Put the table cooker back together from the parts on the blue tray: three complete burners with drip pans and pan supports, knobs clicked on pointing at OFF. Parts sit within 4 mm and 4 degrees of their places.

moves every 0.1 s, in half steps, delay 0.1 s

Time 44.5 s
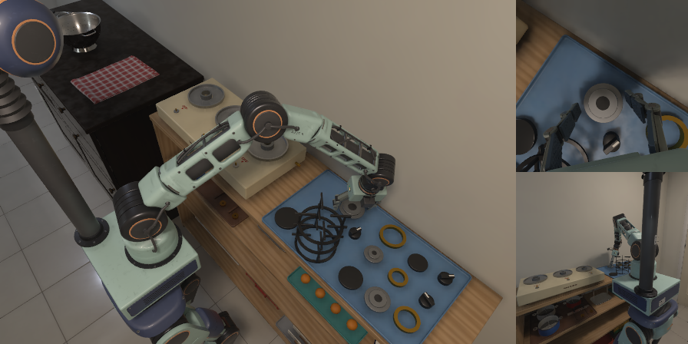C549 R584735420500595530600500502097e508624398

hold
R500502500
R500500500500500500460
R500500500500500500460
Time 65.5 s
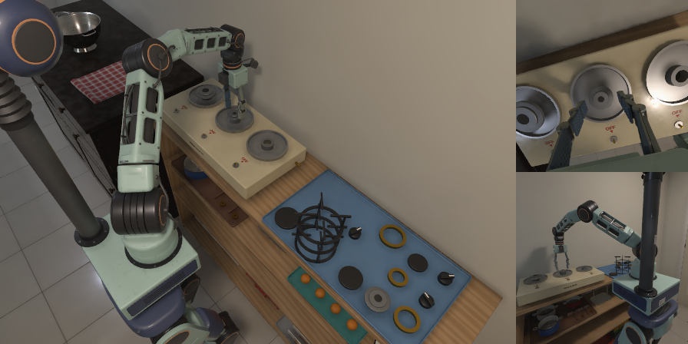C549 R482707512498600500565501424069e438617440

R534454448500506500500e501460469
R545460428500506500500e503456463
R550468416498508501500e508456459
R556476409498508501500e513458459
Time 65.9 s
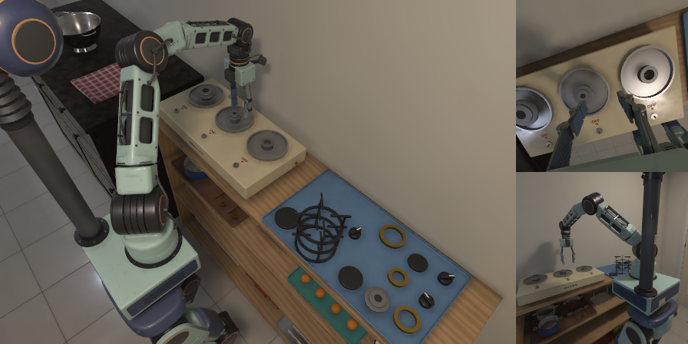C549 R491698497498600500562501421069e439607431

R558480409498508501500e514462459
R558484409500508500500e517466460
R558488409500508500500e518470461
R558490409498510501500
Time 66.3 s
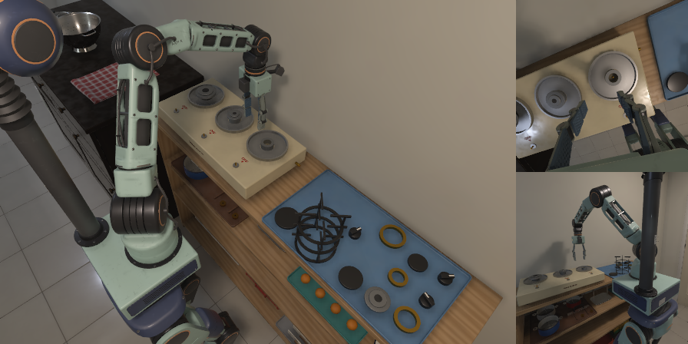C549 R505695477498600501557502418069e442599422

R556490409497510499500
R555490408497508499500
R557492407497508499500
R558492409500510500500e520488476
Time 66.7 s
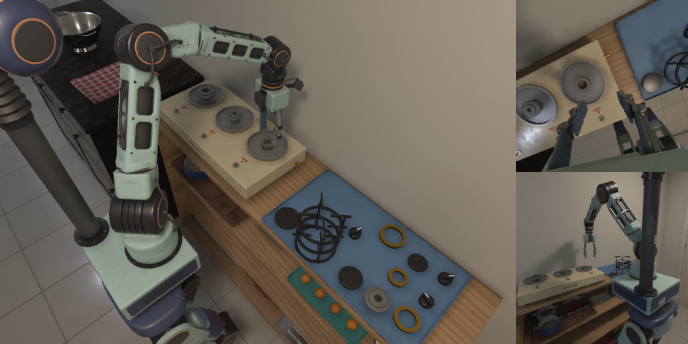C549 R517693457498600501551501414069e447594414

R556492409500510500500
R557492407497510499500
R557492407497510499500
R558492409500510500500
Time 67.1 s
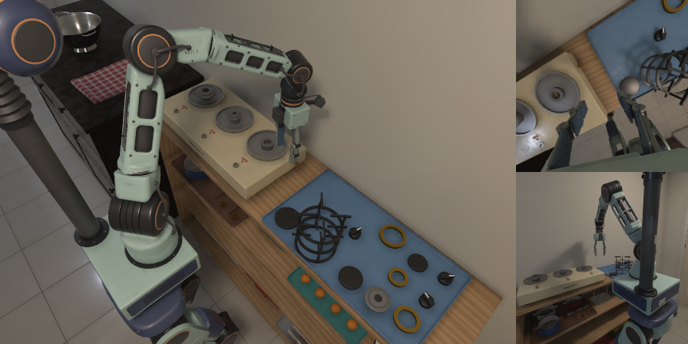C549 R530691437498600501544501410069e453592409

R558492409500510500500
R557494407497510499500e534506494
R556494409497508499500e536508497
R557496411499508498500e542510492
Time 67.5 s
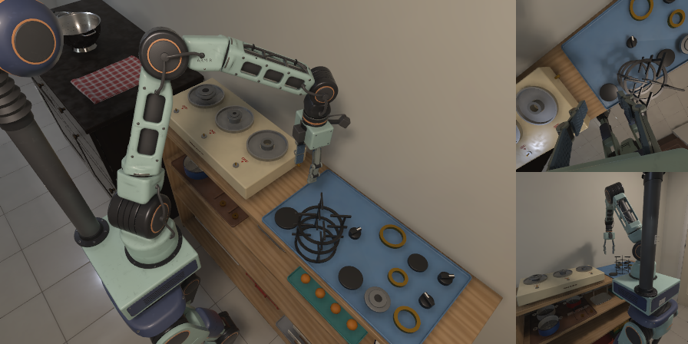C549 R543690417499600501538501407069e461593407

R558498409500510500500e548512490
R557498407500510500500e552516490
R558500409499510498500
R556504409497510499500
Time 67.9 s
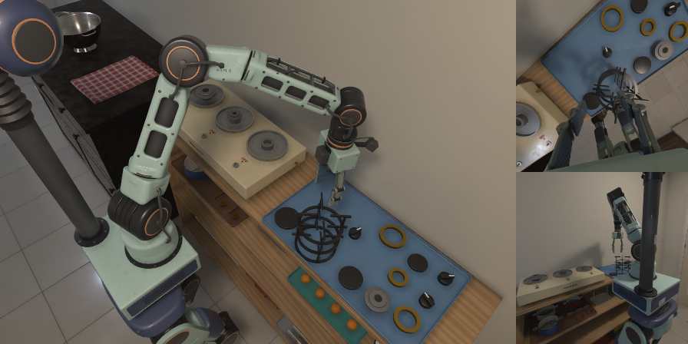C549 R556689397499600501531502405069e472596404

R558506409499510498500
R556510409499508498500
R555514408499508498500e567534479
R557522411499510498500
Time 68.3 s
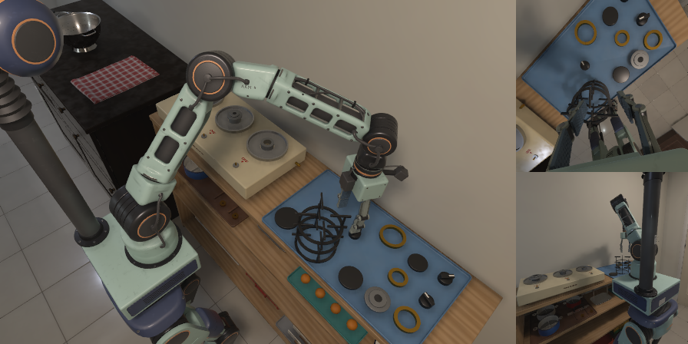C549 R569691376499600501525501403069e487603399

R556530414499510498500
R554540415499508498515
R549550419499508498500
R546564427499508498500
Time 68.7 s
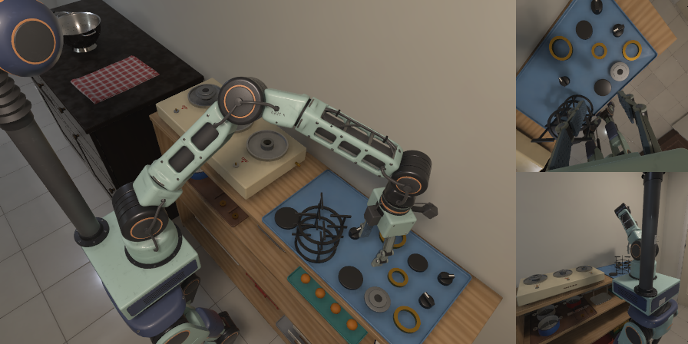C549 R581700358499600501518501402080e502613391

R542574437499508498500
R535582450499508498500e549558476
R523584463499506498500
R514576478499504498500
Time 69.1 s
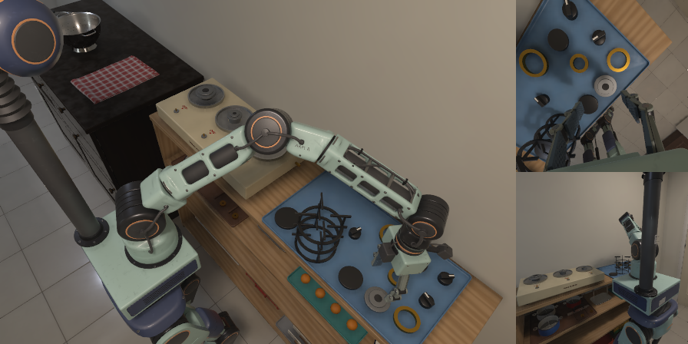C549 R588717346499600501512501401084e513625384

R506556489
R503536497499502498500
R500520500
R500510500
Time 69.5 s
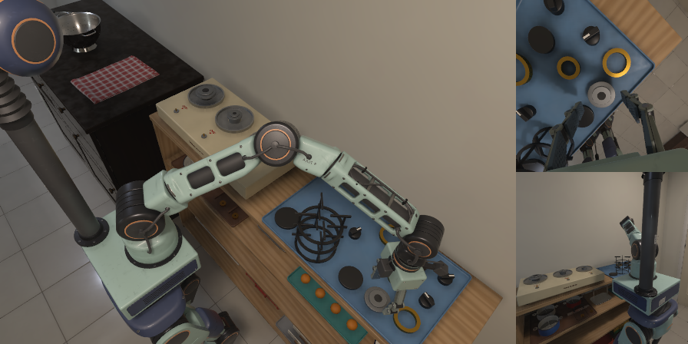C549 R589726344499600501510501401084e516630383

hold
hold
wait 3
R501520502
R501538502
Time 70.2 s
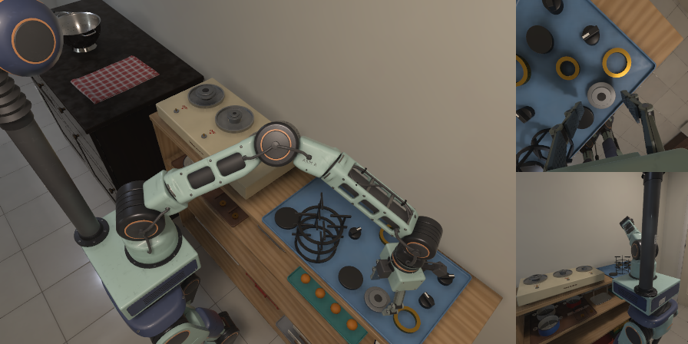C549 R589727344500600501511501401084e516630383

R501542502
R500532500
R499522498
R499514498
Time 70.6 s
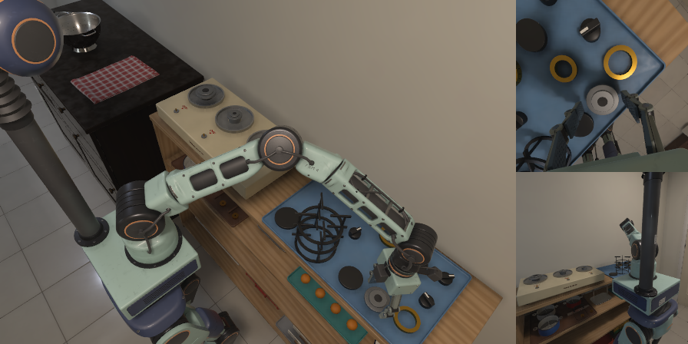C549 R589735345499600501510501401084e518634383

R500508500
hold
hold
R500498500500500500460
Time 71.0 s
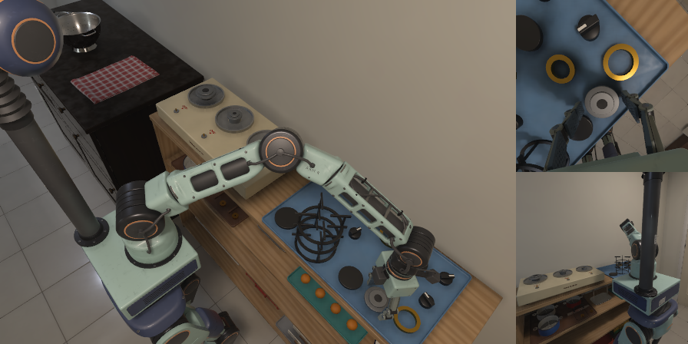C549 R589737345499600501510501401084e518634383

R500498500500500500460
R500500500500500500460
R500500500500500500460
R500500500500500500490
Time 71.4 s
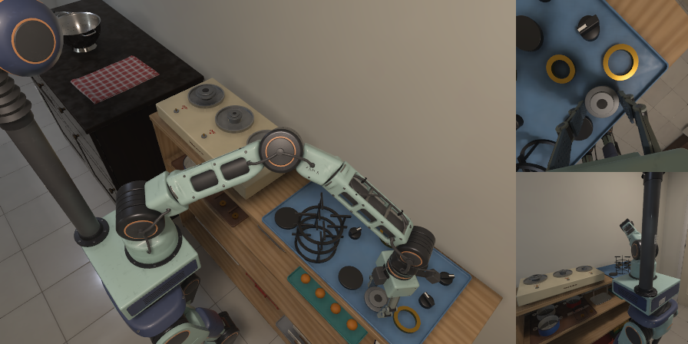C549 R589736345499600501510501401070e518634383

R500500500500500500490
R500502500500500500490
hold
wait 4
R501486502
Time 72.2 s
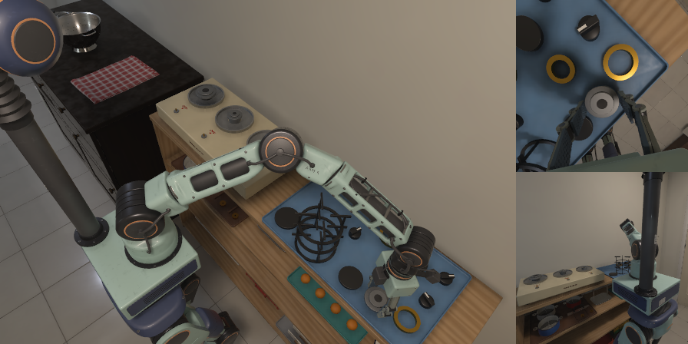C549 R589736345499600501510501401069e518634383

R499468503e492486506
R496442511500498500500e484474514
R491424519500494500500
R486412532500492500500
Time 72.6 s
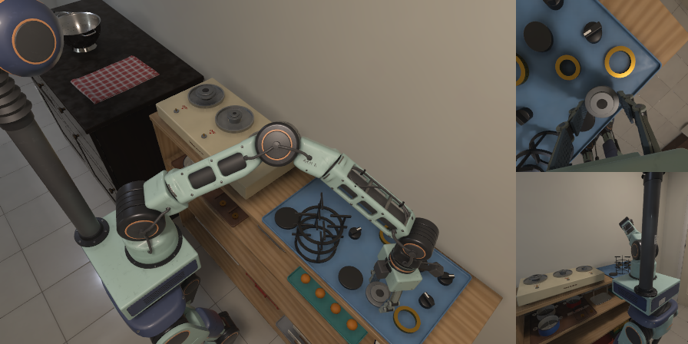C549 R589728346500600501512501401069e516631384

R481406541500492500500
R475406553501490502500
R471414559501490502500
R467420565501490502500e450454535
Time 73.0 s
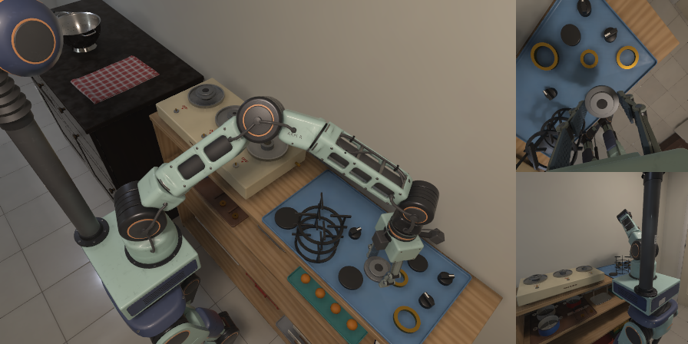C549 R584708356500600501519501402069e507618389

R463426569501490502500
R460436577501488502500
R452448580499488503500
R450460584499490503500
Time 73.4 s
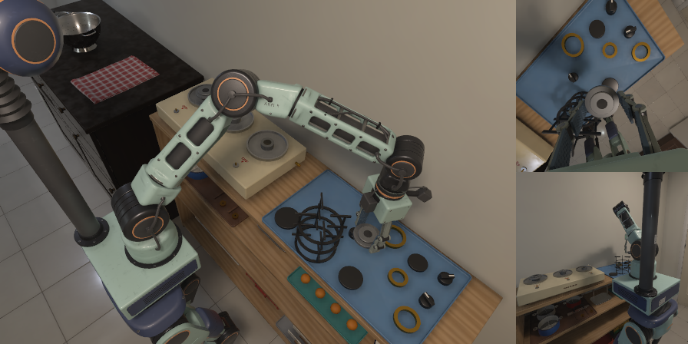C549 R575693372499600501527501404069e495608396

R448468589500490500500
R447480592500488500500e437472526
R446488590501488502500e441478526
R446496590501488502500
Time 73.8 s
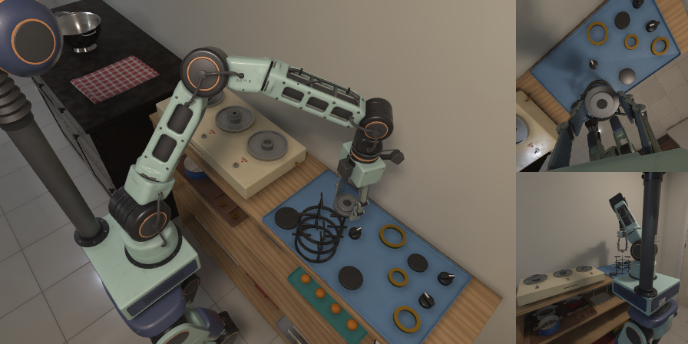C549 R563687391500600500535500406069e480600402

R445500592501488502500
R445506592501488502500
R445512592501488502500
R447514592501488502500
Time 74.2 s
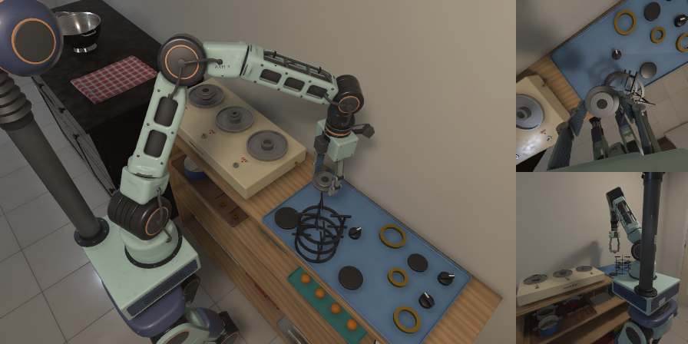C549 R549688414499600500544501410069e466595407

R448516589501490502500e464500523
R448520591500490500500
R448524591500488500500
R448524591503488501500
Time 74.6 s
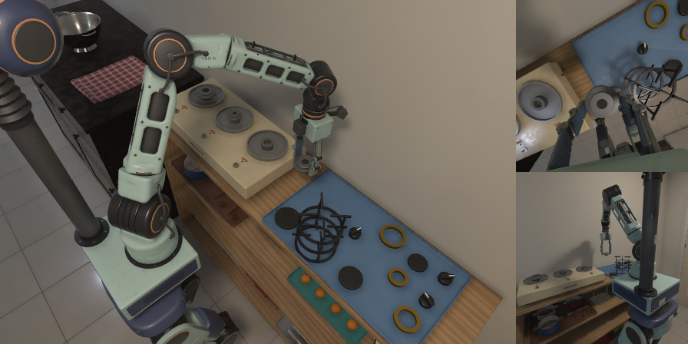C549 R537692434498600499552500415069e458595412

R450524590503488501500
R452526589500490500500e478516534
R451530592500490500500e478520538
R451532592500490500500e481522537
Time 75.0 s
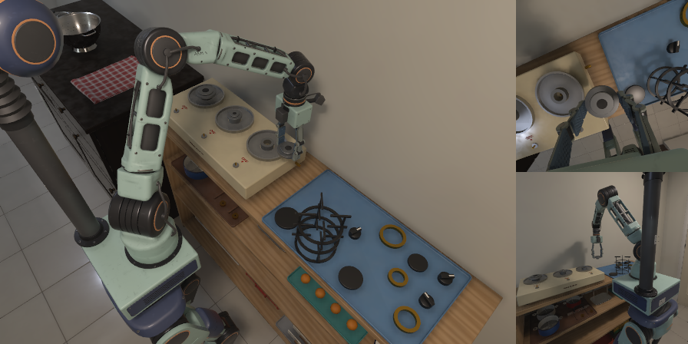C549 R526698454498600500559501419069e453598418

R454532588503490501500e483524536
R458530582503490501500e485524535
R461528574500492500500
R470522557500494500500
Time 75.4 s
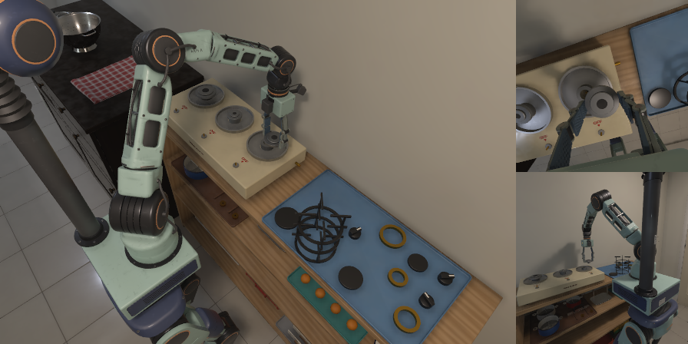C549 R516705472498600499564501423069e450604427

R480516539
R489510520
R495506509
R499504503
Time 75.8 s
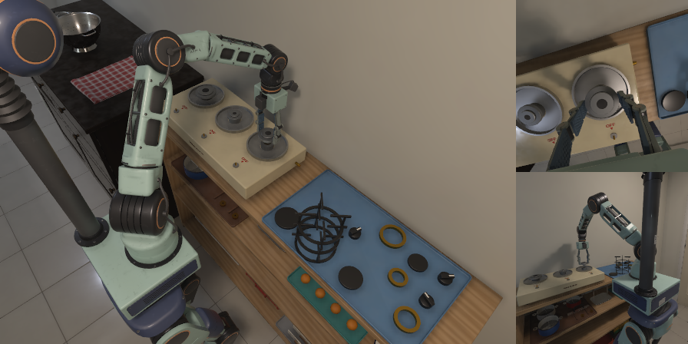C549 R513708478498600500565501424069e449606429

R500500500500498500500
hold
hold
hold
hold
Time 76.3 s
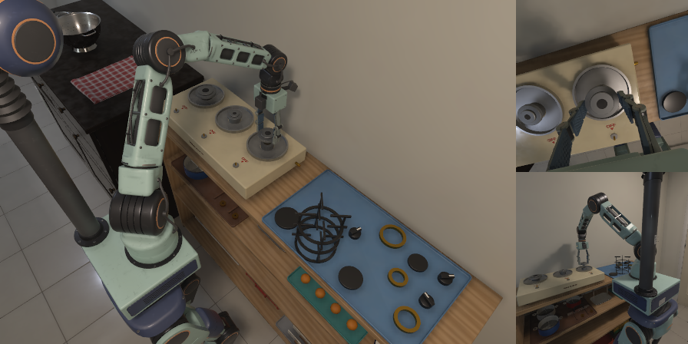C549 R513708478498600500566501425069e449606429

hold
R500510500
R500522500
R500526500
R500524500
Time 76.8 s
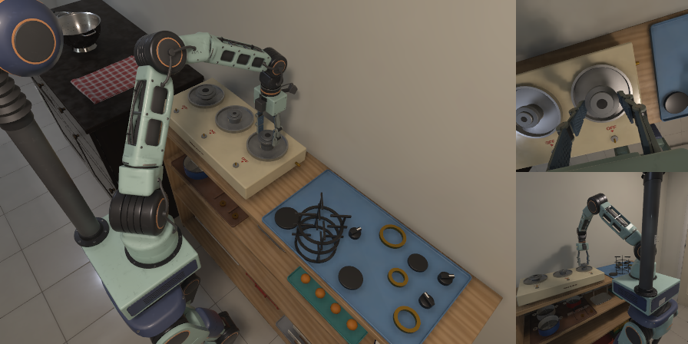C549 R513712478498600499566501425069e450608430

R500522500
R500522500
hold
R500504500
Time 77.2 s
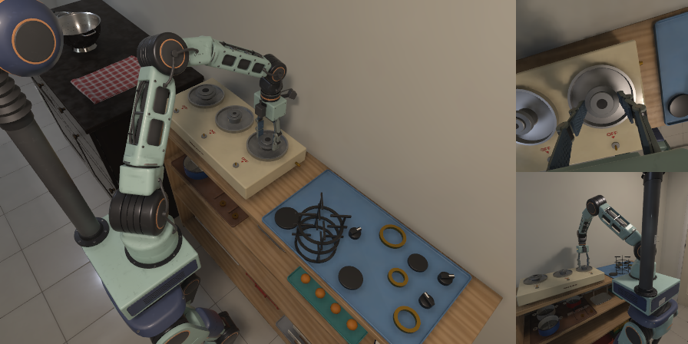C549 R513716478498600500566501425069e451609432

hold
hold
R500504500502500499512
hold
R500504500500500500500
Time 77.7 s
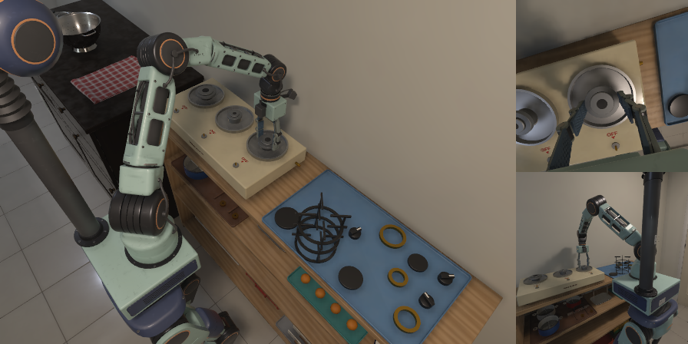C549 R513716478498600500566501425071e451609431

R500500500
hold
hold
R500488500
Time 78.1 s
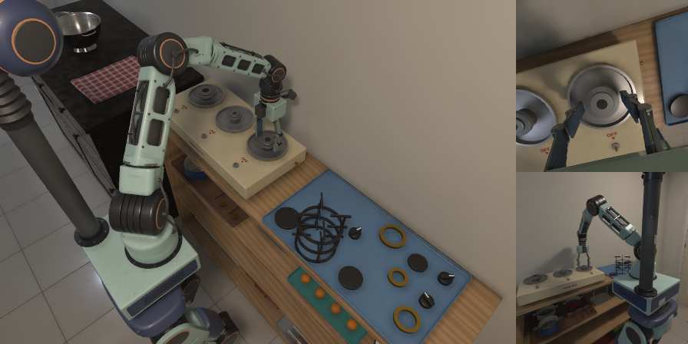C549 R513716478498600500566501425081e451609431

R498468501
R503454497
R513450490
R529452476502500499500
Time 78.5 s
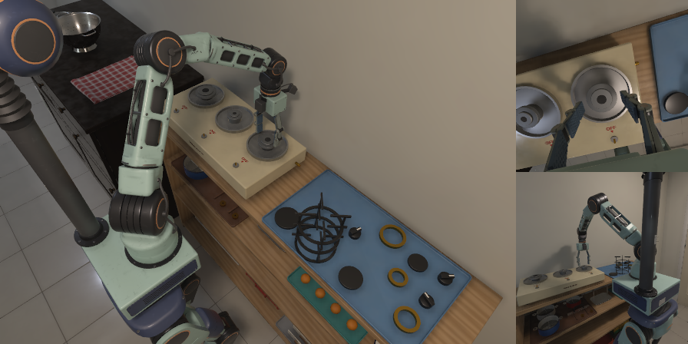C549 R514709477498600500566501425081e450606429

R547458462503500497500e510482478
R561468445503500497500e517486479
R572478435503500497500
R578488430504500494500
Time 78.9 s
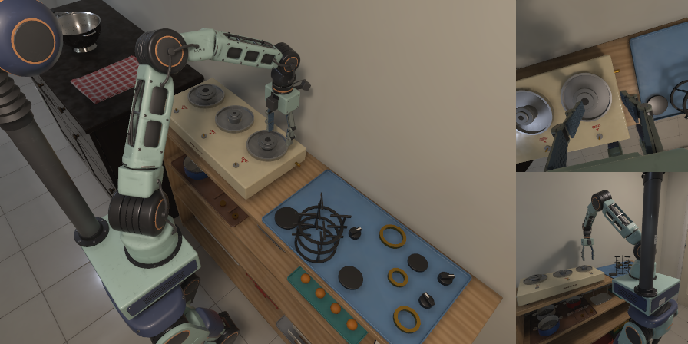C549 R527700466501600503566502425081e454602423

R582496429504500494500
R578504430504500494500
R580510429504500494500
R579514432504502494500e543508488
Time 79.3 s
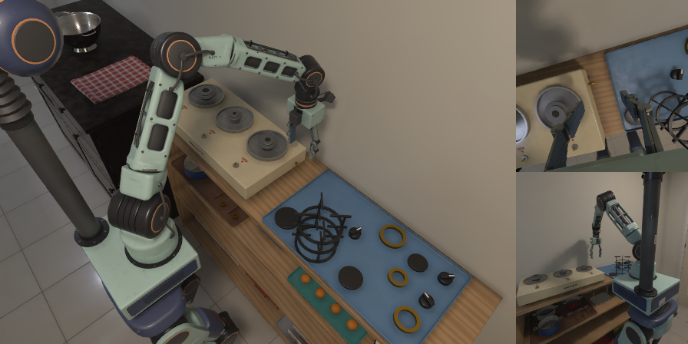C549 R545701450505600506566501425081e464601418

R580518434506500493500e546514491
R580522434506500493500
R579524432504500494500
R578526435504500494500
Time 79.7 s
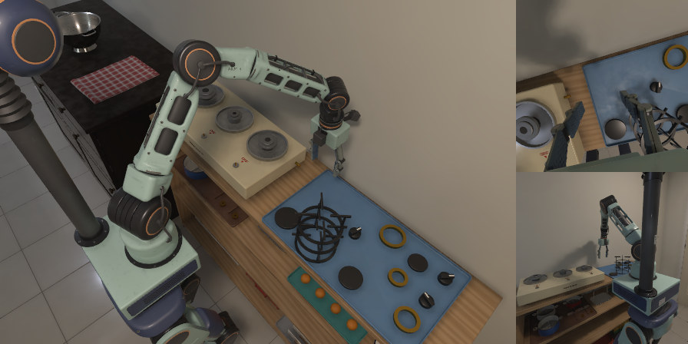C549 R561705438509599510566502425081e472604416

R581528436505500491500
R579530437506500493500
R580530434506500493500e560532478
R579532437506500493513
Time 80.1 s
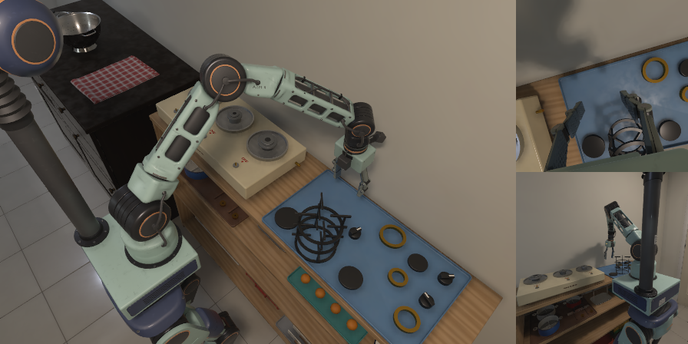C549 R581712422514598514566502425081e490611410

R577532437503502492500
R578534435503502492500
R579534437506500493500
R576534440506500493500
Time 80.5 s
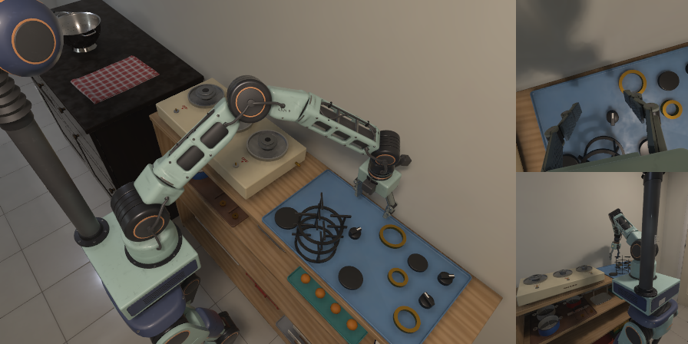C549 R598719408518597517566501425094e504621402

R570534445504500494500
R558528457502500495500e543550470
R541520469503500497500e528538479
R525514482
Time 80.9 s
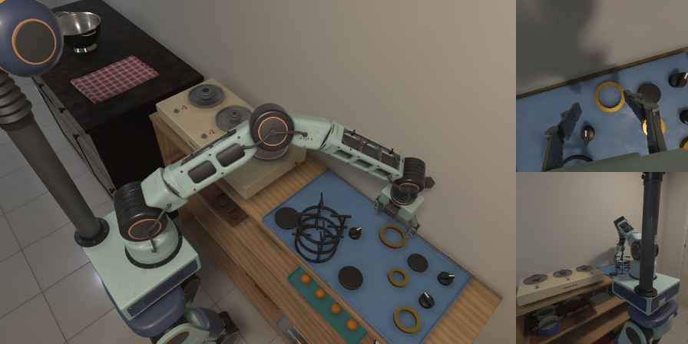C549 R611725398520596520566501425094e514631395

R515508489
R507504495
R502502499
hold
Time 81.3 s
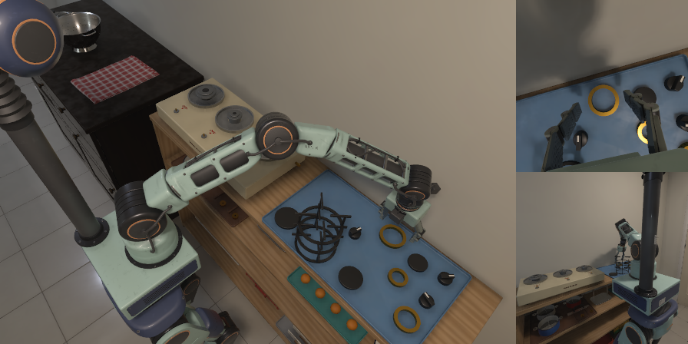C549 R613726396521596520566501425094e515633393

hold
hold
hold
R498522501
R498544501499500498500
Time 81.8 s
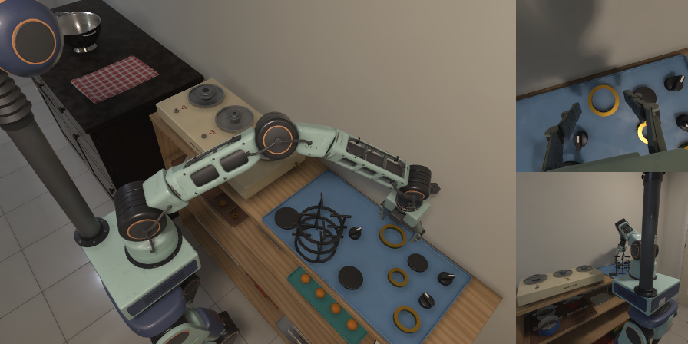C549 R613728396521596520566501425094e515634393

R498550501
R498540501
R500530500
R500518500
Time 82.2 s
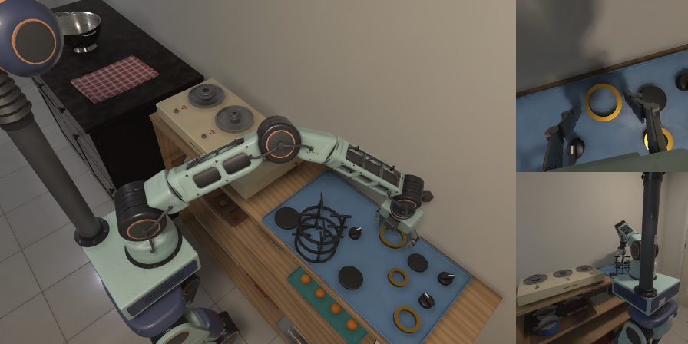C549 R613737396522596519566500425094e516637394

R500508500
hold
hold
R500500500500500500460
R500500500500500500460
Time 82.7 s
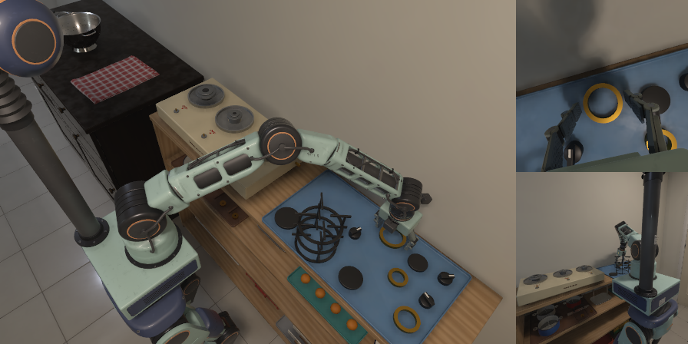C549 R613738396522596519566500425094e517638394

R500500500500500500460
R500500500500500500460
R500500500500500500490
R500500500500500500490
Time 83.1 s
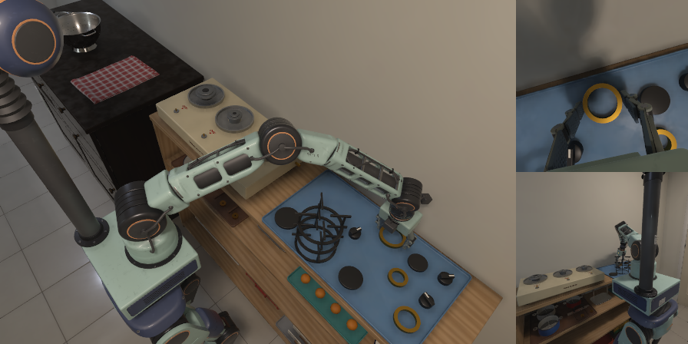C549 R613738396522596519566500425081e517638394

R500500500500500500490
hold
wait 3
R501484502
R497466503
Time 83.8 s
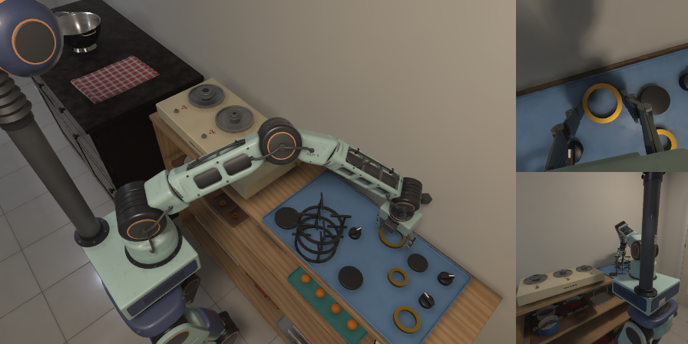C549 R613738396522596519566500425081e517637394

R490448511
R477438523
R460438542501498502500
R445442557e450442540
